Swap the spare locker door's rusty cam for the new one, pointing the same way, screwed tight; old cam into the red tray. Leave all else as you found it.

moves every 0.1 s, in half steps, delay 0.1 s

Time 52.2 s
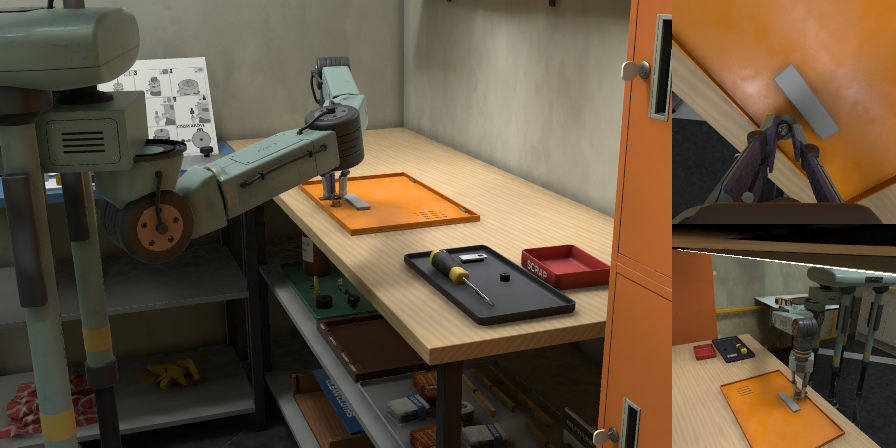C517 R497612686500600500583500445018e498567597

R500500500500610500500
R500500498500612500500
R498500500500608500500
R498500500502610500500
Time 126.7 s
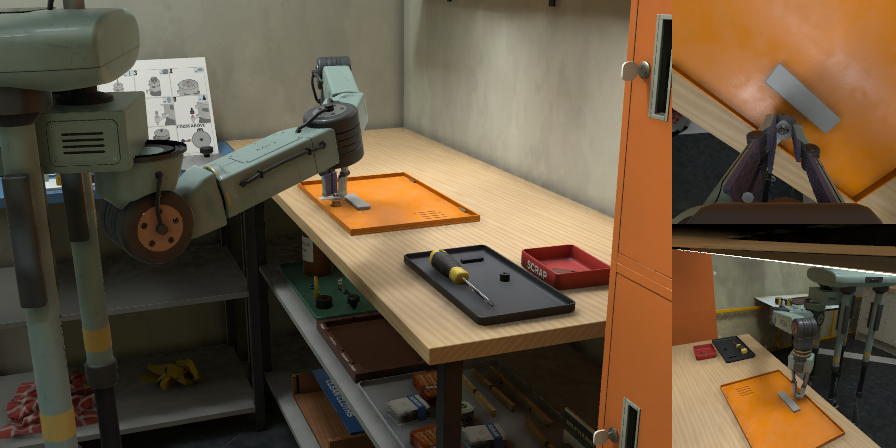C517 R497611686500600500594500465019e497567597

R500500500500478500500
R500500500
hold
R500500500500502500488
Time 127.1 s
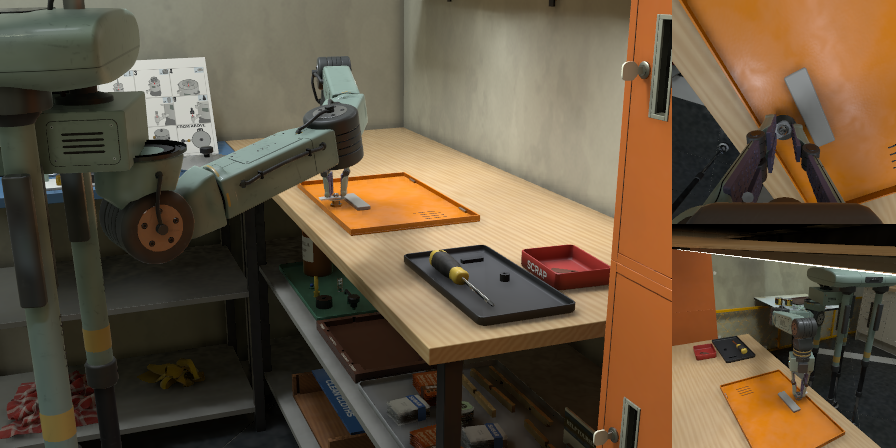C517 R497611686500600500599500483019e497567597

hold
hold
hold
hold
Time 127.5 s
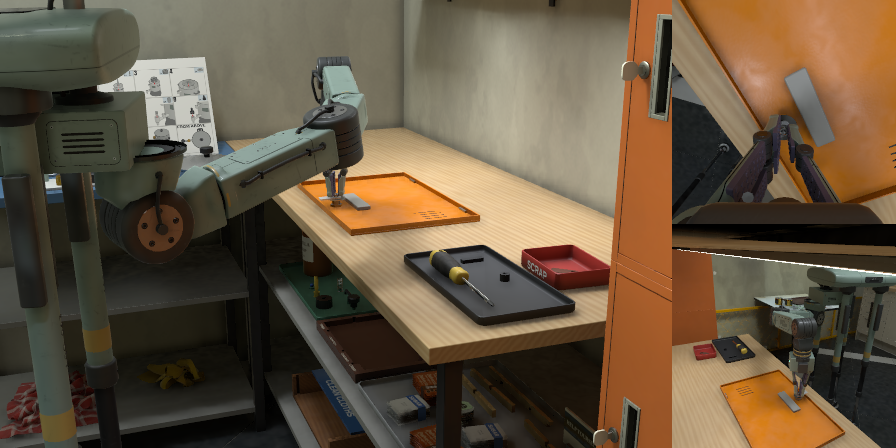C517 R497611686500600500599500483008e497567597

R500500500500500500497
R500500500500506500500
R500500500500546500500
R500500500500588500500
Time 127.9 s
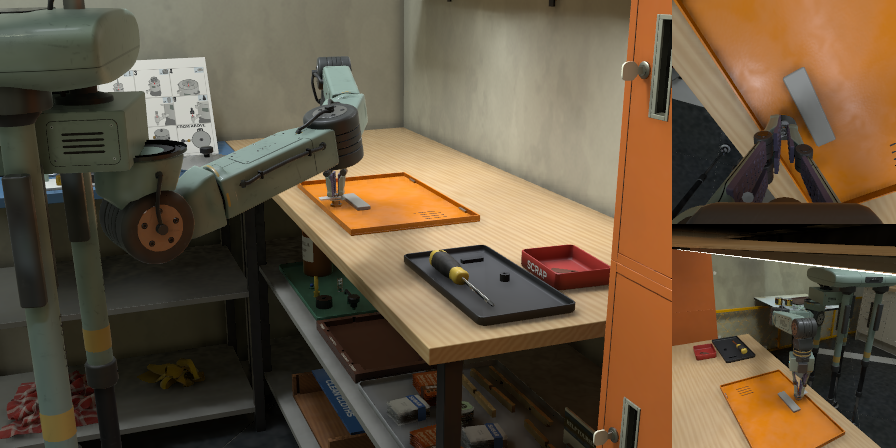C517 R497611686500600500595500468007e497567597

R498500500500604500500
R498500500500608500500
R498500500500608500500
R498500500500608500500
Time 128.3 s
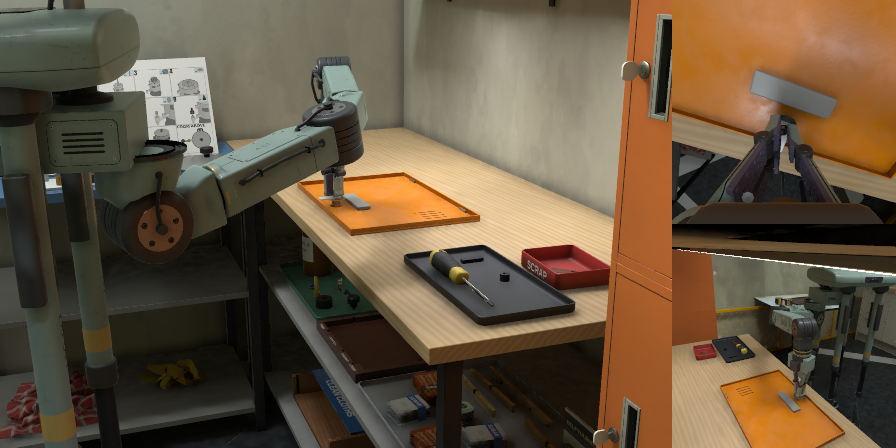C517 R497612686500600500542500409007e497565597

R498500500500610500500
R498500500500608500500
R498500500500610500500
R498500500500610500500
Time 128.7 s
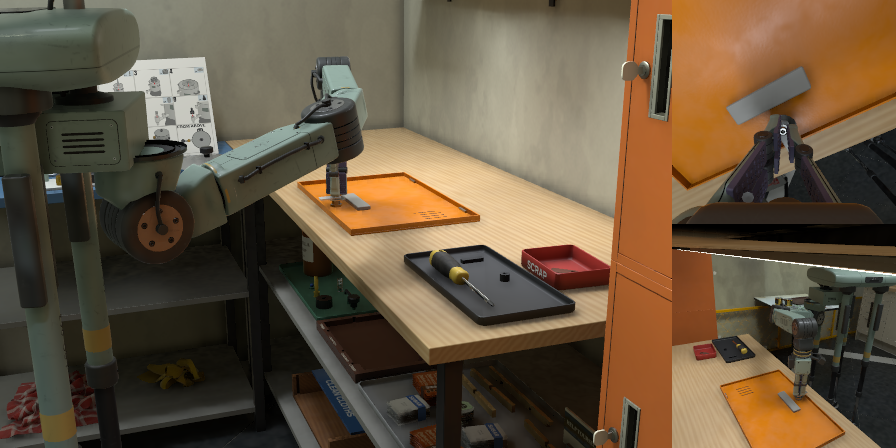C517 R497612686500600500462500407007e497564596

R498500502500610500500
R498500502500610500500
R500500502502608500500
R500500502500608500500
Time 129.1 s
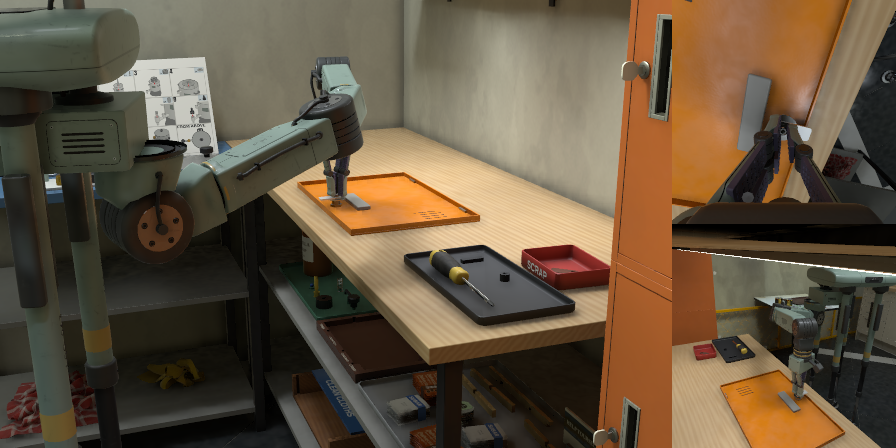C517 R497612686500600500406500466007e496562596

R500500502500610500500
R500500502500610500500
R500500500500608500500
R500500500500608500500
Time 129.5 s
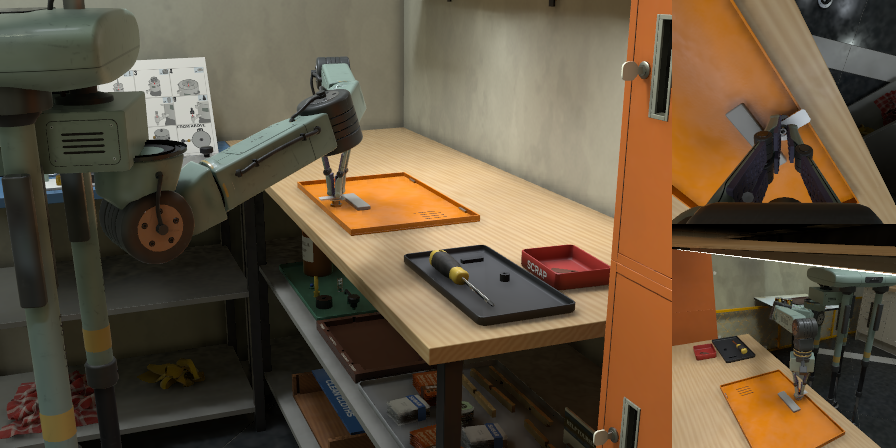C517 R497612686500600500412500547007e496560596

R500500500500608500500
R500500500500610500500
R500500500500606500500
R500500500500610500500
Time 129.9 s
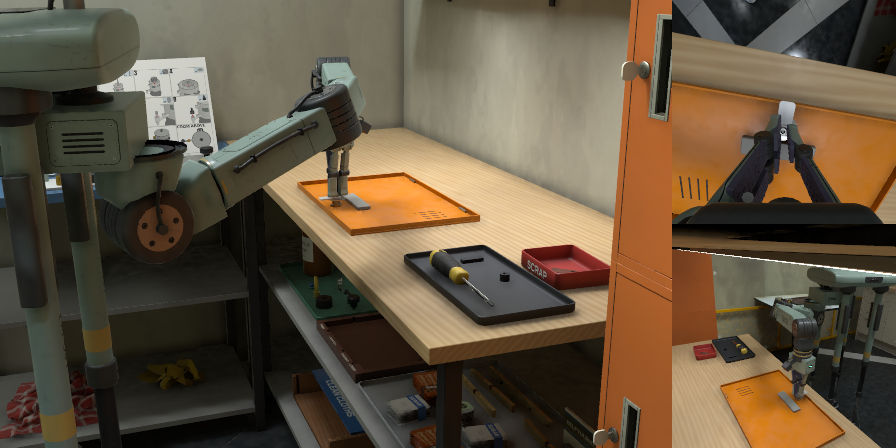C517 R497612686500600500474500597007e495558596

R500500500500608500500
R500500500500610500500
R500500500500610500500
R500500500500610500500
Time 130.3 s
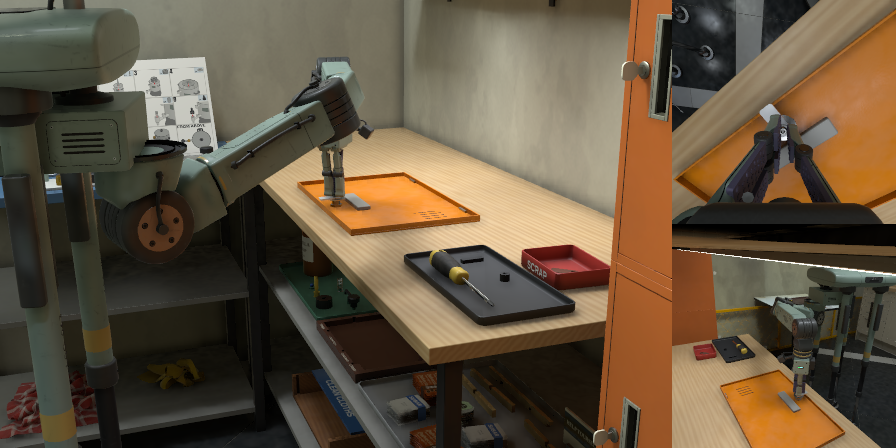C517 R497612686500600500553500585007e494556596

R500500500500610500500
R500500500500602500500
R500500500500564500500
R500500500500522500500
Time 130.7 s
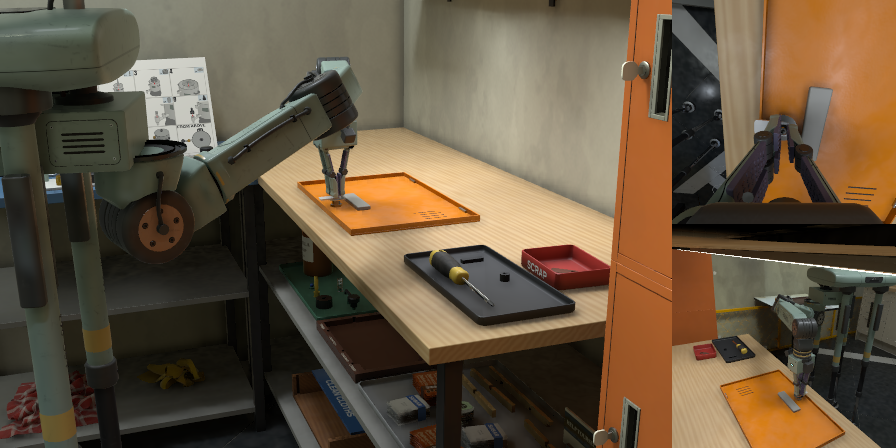C517 R497612686500600500595500531007e493553596

hold
hold
R500500500500498500512
hold
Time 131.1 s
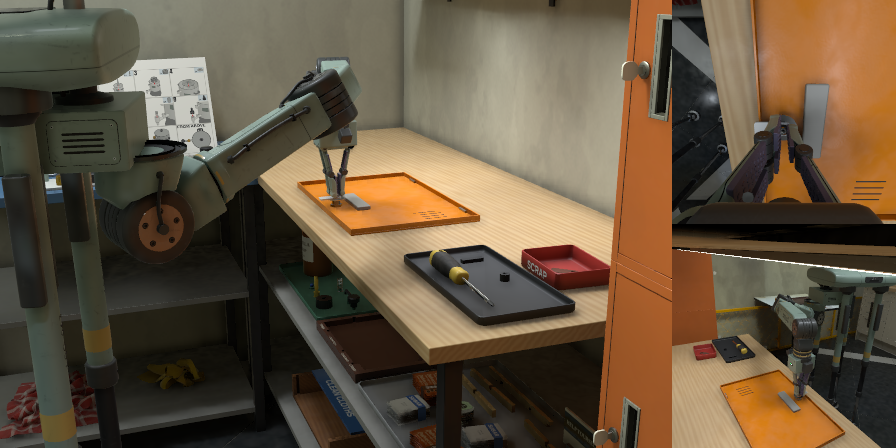C517 R497612686500600500595500530007e493553596

hold
hold
hold
hold
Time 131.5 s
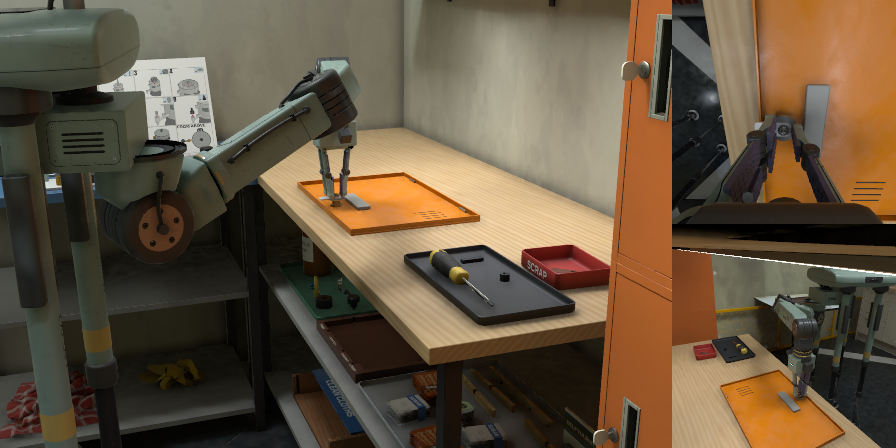C517 R497612686500600500595500530019e493553596

R500500500500492500500
R500500500500454500500
R500500500500414500500
R500500500500396500500
